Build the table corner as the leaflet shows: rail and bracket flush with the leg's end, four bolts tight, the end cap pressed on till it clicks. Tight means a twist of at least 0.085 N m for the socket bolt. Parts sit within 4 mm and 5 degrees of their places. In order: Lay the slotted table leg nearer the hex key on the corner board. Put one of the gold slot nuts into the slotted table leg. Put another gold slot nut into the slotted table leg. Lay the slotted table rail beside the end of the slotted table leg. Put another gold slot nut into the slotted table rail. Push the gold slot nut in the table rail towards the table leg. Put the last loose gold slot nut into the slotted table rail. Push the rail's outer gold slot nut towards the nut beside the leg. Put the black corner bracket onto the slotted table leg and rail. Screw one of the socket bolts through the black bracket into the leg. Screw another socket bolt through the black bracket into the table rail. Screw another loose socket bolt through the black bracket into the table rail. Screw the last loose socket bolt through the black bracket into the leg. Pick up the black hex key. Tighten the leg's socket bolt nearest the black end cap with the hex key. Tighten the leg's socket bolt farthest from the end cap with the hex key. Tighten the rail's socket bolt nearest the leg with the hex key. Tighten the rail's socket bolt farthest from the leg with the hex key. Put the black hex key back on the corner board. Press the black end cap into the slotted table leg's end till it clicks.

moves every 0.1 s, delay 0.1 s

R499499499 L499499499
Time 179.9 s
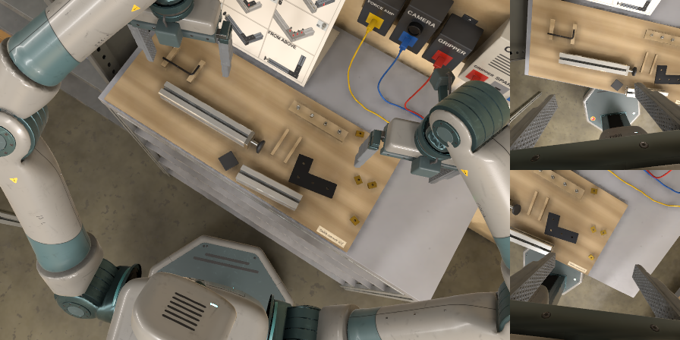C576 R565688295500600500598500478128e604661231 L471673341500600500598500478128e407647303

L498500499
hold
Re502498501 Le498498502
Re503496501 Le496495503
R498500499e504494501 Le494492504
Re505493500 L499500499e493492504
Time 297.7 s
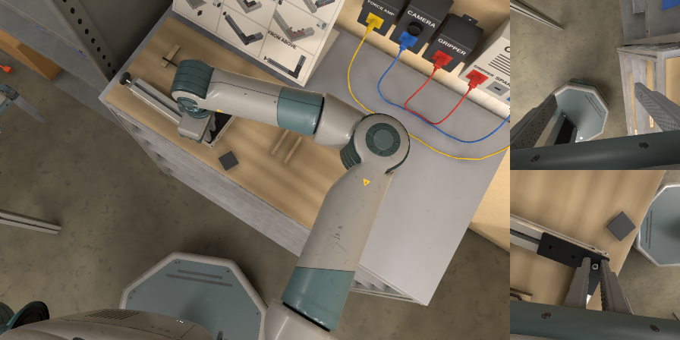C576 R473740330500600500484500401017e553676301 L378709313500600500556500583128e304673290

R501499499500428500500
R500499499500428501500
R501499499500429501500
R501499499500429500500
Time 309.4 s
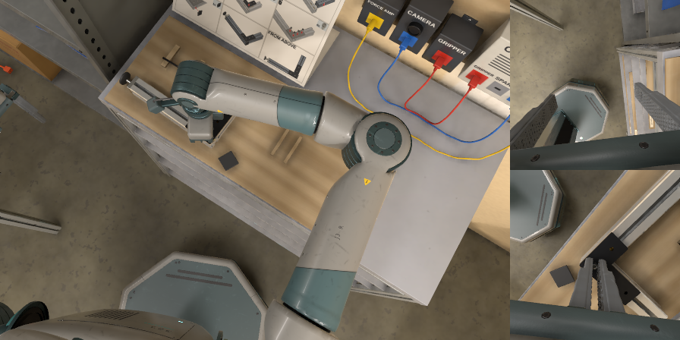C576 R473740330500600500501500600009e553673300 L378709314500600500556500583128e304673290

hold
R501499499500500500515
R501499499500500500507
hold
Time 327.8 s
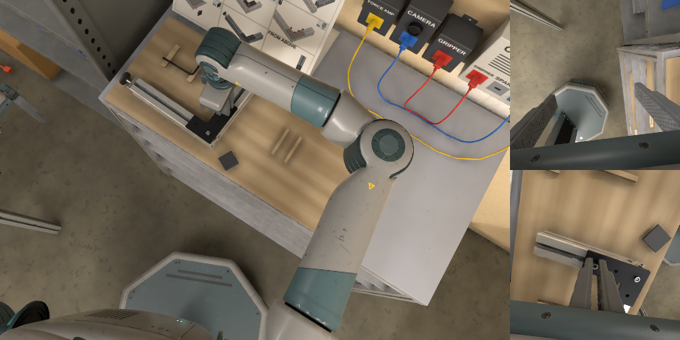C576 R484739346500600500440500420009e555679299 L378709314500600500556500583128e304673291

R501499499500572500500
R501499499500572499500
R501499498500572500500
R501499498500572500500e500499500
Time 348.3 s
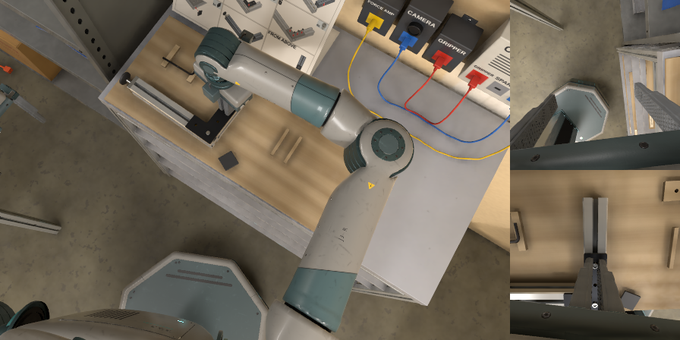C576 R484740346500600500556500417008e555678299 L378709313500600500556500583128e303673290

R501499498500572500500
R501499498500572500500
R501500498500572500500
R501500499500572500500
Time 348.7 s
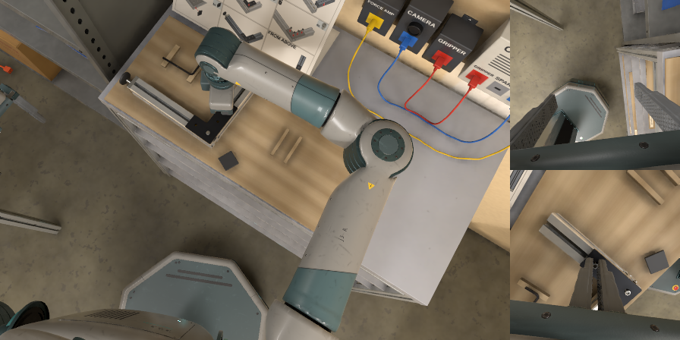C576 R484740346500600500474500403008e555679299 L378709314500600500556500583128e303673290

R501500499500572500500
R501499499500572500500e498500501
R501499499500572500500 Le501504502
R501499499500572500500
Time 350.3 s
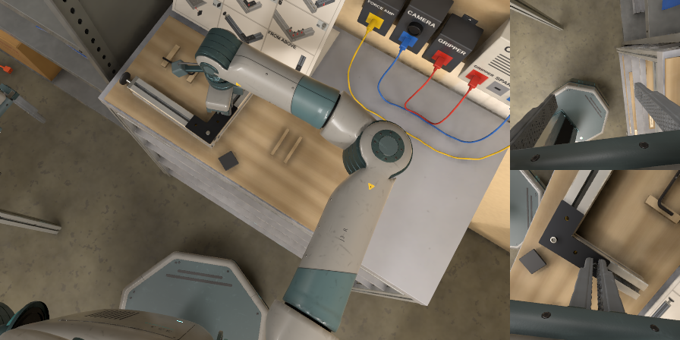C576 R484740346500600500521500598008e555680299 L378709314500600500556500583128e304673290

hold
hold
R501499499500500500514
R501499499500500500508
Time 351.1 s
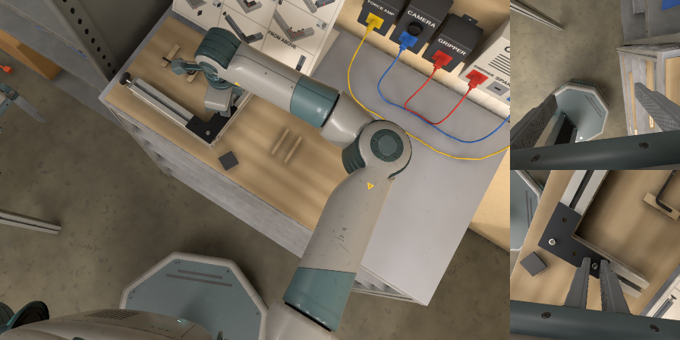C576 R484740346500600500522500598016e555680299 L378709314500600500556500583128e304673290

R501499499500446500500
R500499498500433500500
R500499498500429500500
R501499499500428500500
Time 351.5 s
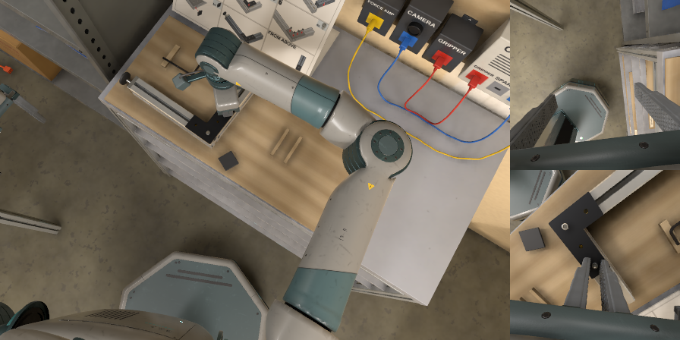C576 R484740346500600500462500593016e555680299 L378709314500600500556500583128e304673290

R501499499500428500500
R501499499500428501500
R501499499500429501500
R501499499500429501500
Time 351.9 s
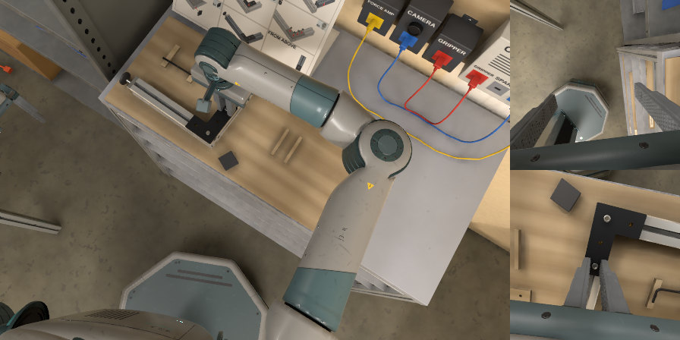C576 R484740346500600499405500532016e555680299 L378709313500600500556500583128e304673290

R501499499501429500500
R501499499501428500500
R501499499500428500500e500496500
R500499499500428500500
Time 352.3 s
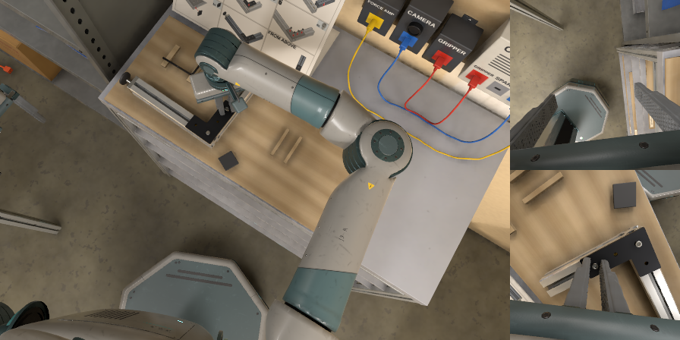C576 R484740346500600500413500451016e555679299 L378709313500600500556500583128e304673290

R500499499500428500500
R500499499500428500500
R501499499500428500500
R501499499500428500500
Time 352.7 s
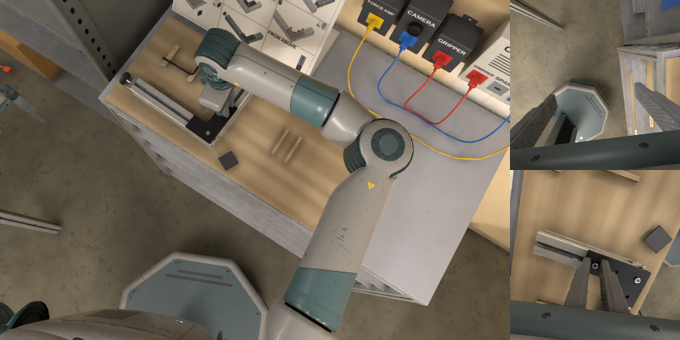C576 R484740346500600500479500402016e555678299 L378709313500600500556500583128e304673290

R501499498500428500500
R501499498500428500500
R501499499500429500500
R501499499500429500500
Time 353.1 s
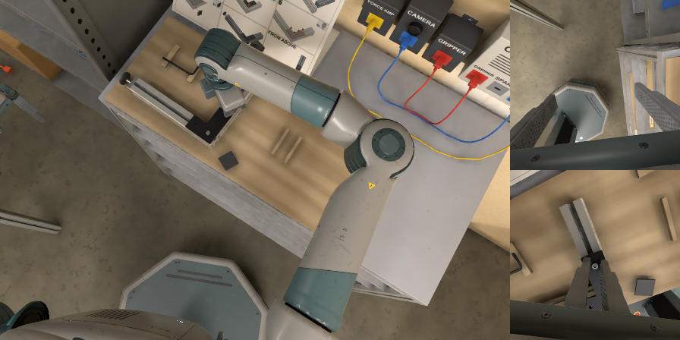C576 R484740346500600500560500420016e555678299 L378709313500600500556500583128e304673290

R501499499500428500500
R501499499500428500500
R500499499500428500500
R500499499500428500500
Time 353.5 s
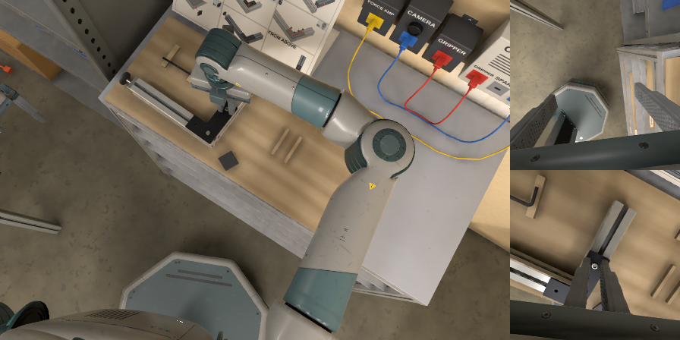C576 R484740346500600500600500492016e556678299 L378709313500600500556500583128e304673290

R500499499500428500500
R501499499500434500484
R501499499500454500500
hold
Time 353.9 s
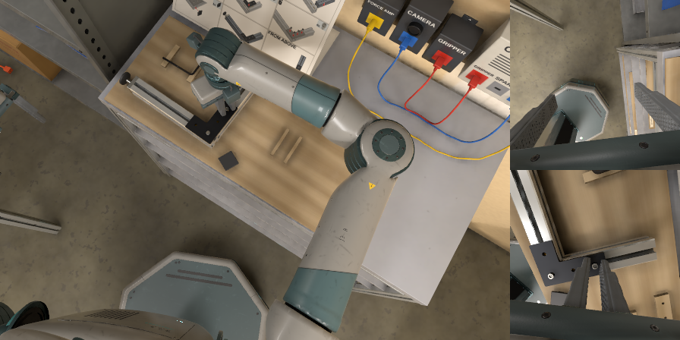C576 R484740346500600500574500567009e555678299 L378709314500600500556500583128e304673290

hold
R501500499500504500500
R501500499500526500500
R501499499500549500500
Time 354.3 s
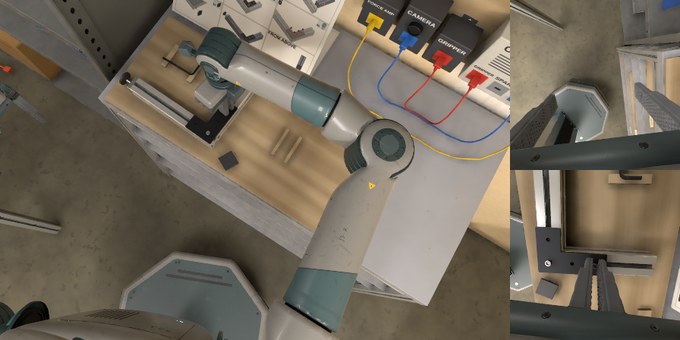C576 R484740346500600500568500573009e555678299 L378709313500600500556500583128e304673290

R501499498500565500500
R501500498500570500500
R501500498500571500500e499497501
R501500499500571500500
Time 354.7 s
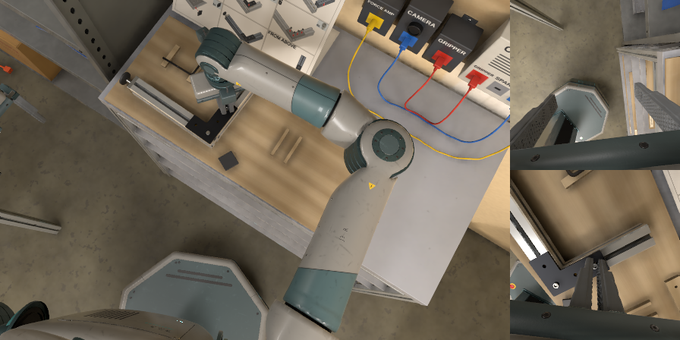C576 R484740346500600500600500509008e555679299 L378709314500600500556500583128e304673290

R501500499500572500500
R501500499500572500500
R501500499500572500500
R501500499500572500500
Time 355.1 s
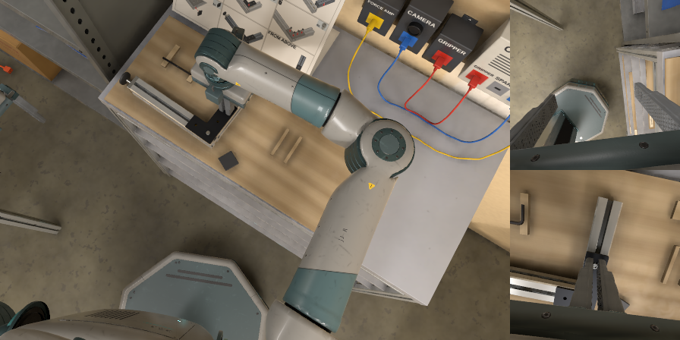C576 R484740346500600500573500432008e555678299 L378709313500600500556500583128e304674291

R501500499500572500500
R501500499500572500500
R501500499500572500500
R501500499500572500500
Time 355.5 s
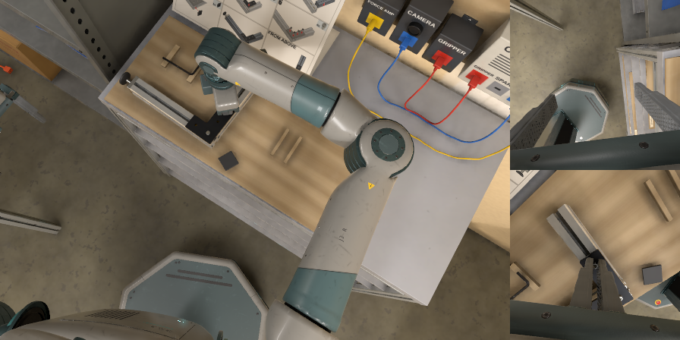C576 R484740346500600500497500400008e555678299 L378709313500600500556500583128e304674291

R501500499500572500500
R501500499501572500500
R501500499501572500500
R501500499500572500500
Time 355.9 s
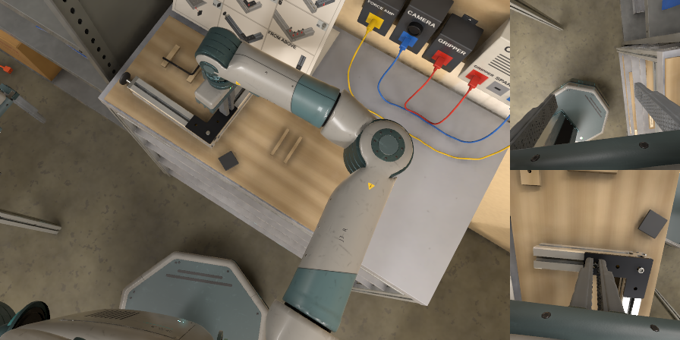C576 R484740346500600500423500437008e555679299 L378709313500600500556500583128e304674291

R501500499500572500500
R501500499500572500500
R500500499500572500500
R500500499500572500500
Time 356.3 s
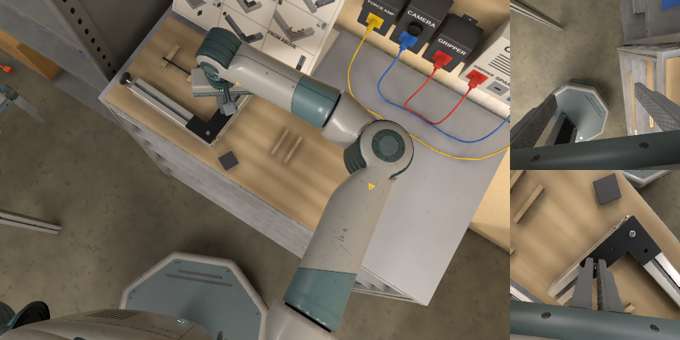C576 R484740346500600500400500506008e555679299 L378709313500600500556500583128e304674291

R500500499500572500500
R501500499500571500500
R501500498500571500500e500499500
R501500498500572500500
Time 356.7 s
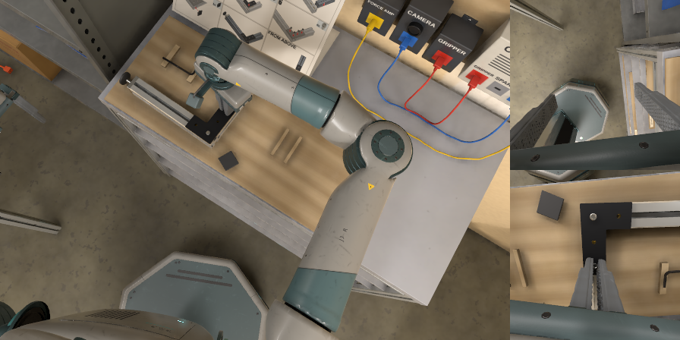C576 R484740346500600500447500585008e555680299 L378709313500600500556500583128e304674291

R501500498500571500500
R500500499500553500500
R500500499500530500500
hold
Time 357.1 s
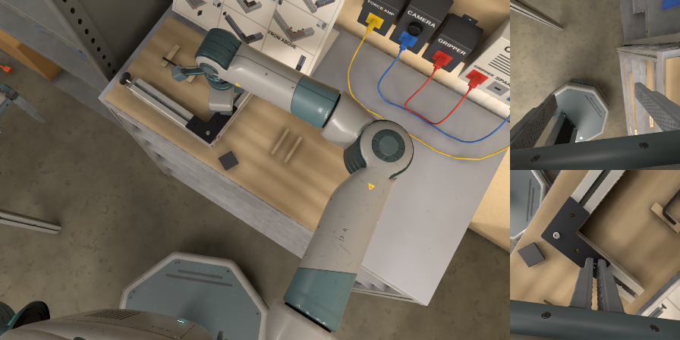C576 R484740346500600500518500598008e555680299 L378709313500600500556500583128e304673291

hold
hold
R501500499500499500515
hold
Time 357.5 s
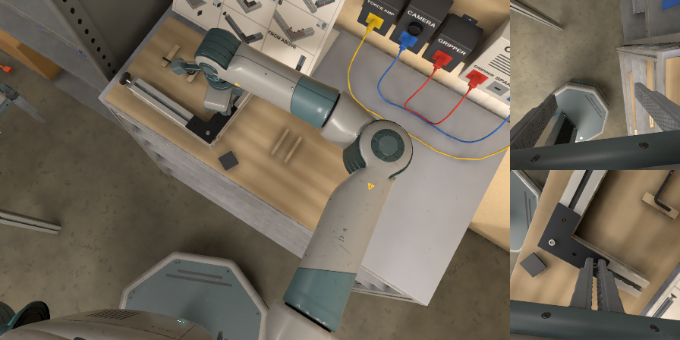C576 R484740346500600500524500597011e555680299 L378709313500600500556500583128e304673291

hold
R501494498
R501489498
R501483499500498501500
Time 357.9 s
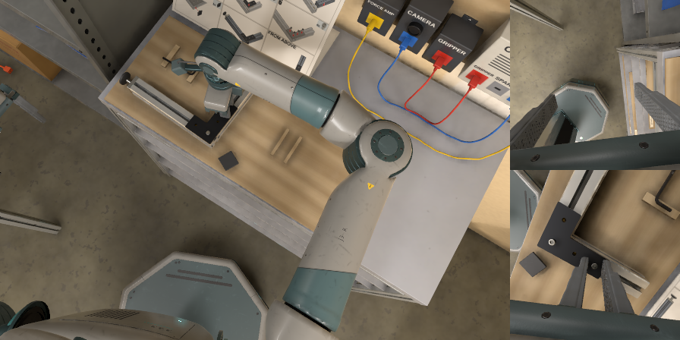C576 R484739346500600500523500597023e555679299 L378709314500600500556500583128e304673291

R502482499500495501500
R507485499500484500500
R513490497500471500500
R520495497500455500500
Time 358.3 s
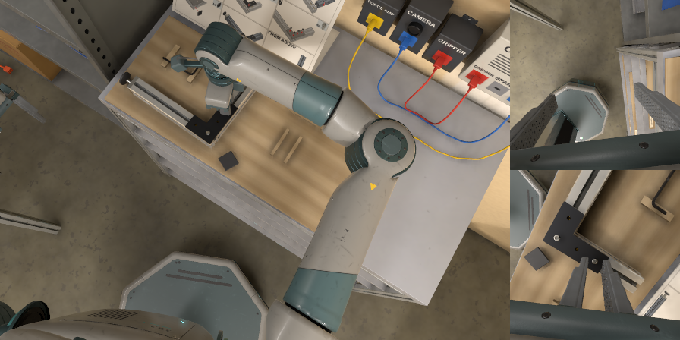C576 R485734346500600500512500599023e556676299 L378709313500600500556500583128e304673291

R525498496500443500500
R528499496500436500500
R528499496500434500500
R528499496500434500500
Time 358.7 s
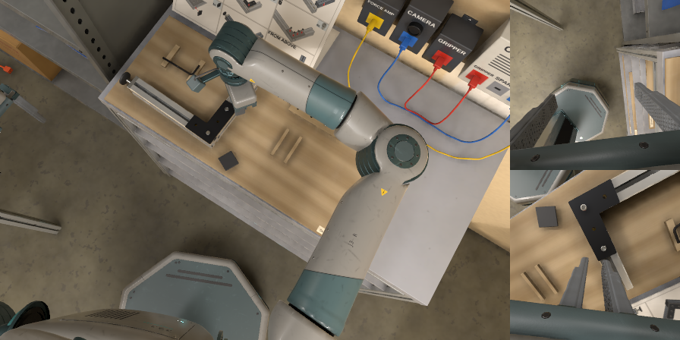C576 R493733345500600500449500586023e563677295 L378709313500600500556500583128e304673291

R528499496500434500500
R528499496500434500500
R528499496500434500500
R528499496500434500500
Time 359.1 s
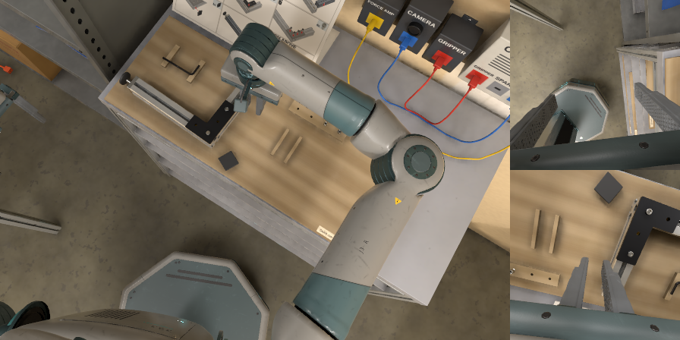C576 R503733344500600500403500525023e569677291 L378709313500600500556500583128e304673291

R529500496500434500500e518499487
R528499496500434500500
R528499496500434500500
R528499496500434500500
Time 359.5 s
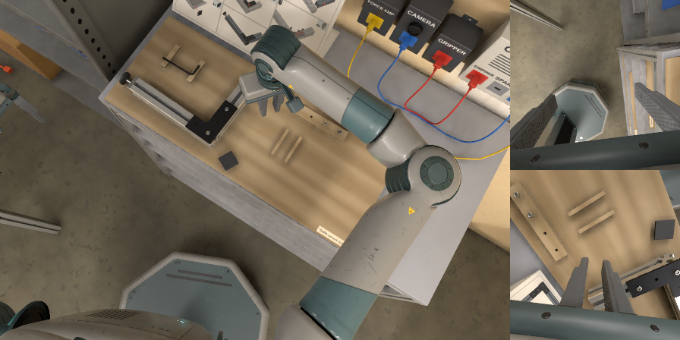C576 R512733342500600500413500450023e575677286 L378709313500600500556500583128e304673290

R528500496500434500500
R528500496500434500500
R527499496500434500500
R528499496500434500500
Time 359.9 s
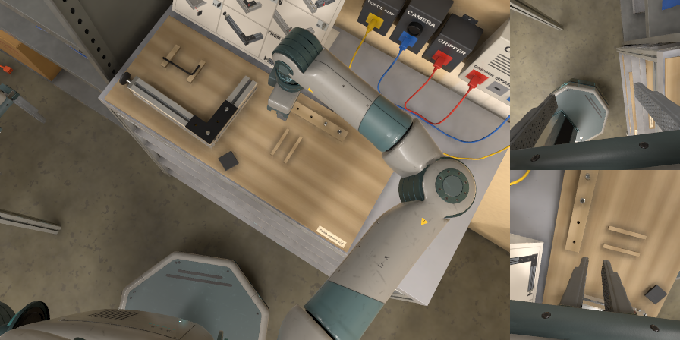C576 R521733341500600500474500404023e581678280 L378709313500600500556500583128e304673290

R527499496500434500500
R528499496500434500500
R527499496500434500500e513497487
R528499496500434500500
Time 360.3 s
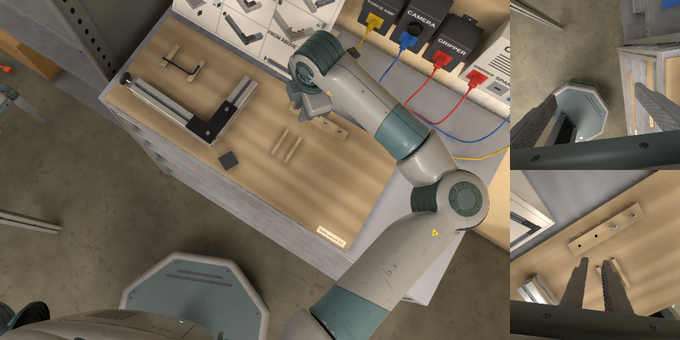C576 R531733340500600500549500413023e586678275 L378709313500600500556500583128e304673290

R528499496500434500500
R528501497500434500500
R527503497500436499500
R522513497500446499500
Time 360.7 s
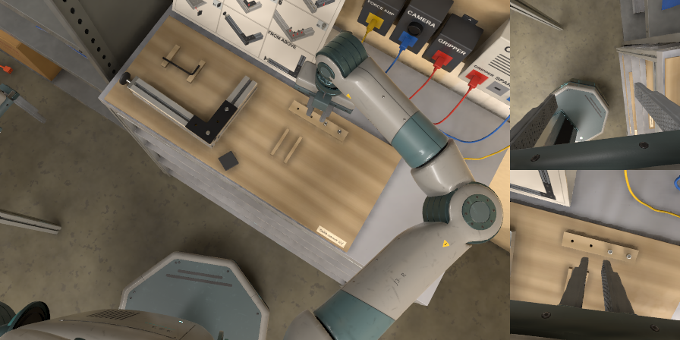C576 R540734339499600500596501472023e590678270 L378709313500600500556500583128e304673290

R516523497500459499500
R510527497500475500500
R505524499
R502515499
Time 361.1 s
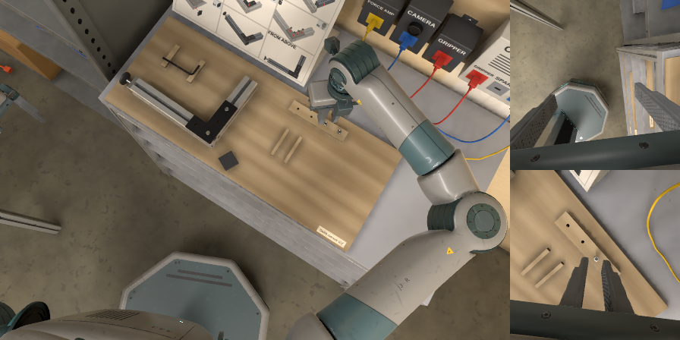C576 R546741339500600500598500518023e592682267 L379709313500600500556500583128e304673291

R500507499
hold
hold
hold
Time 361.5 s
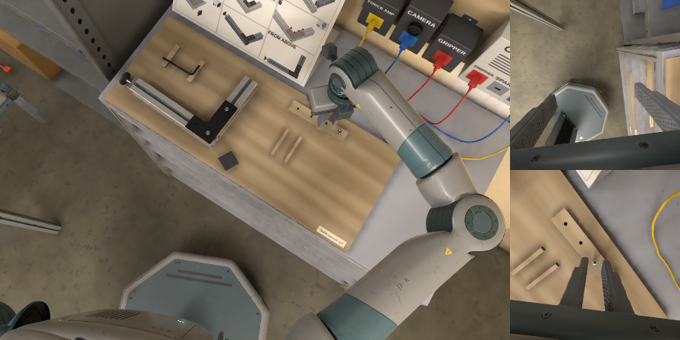C576 R546744339500600500598500520023e592683267 L378709313500600500556500583128e304673291

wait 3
R499499499
hold
hold
R500503500
R500507500
R500511500
R500511500
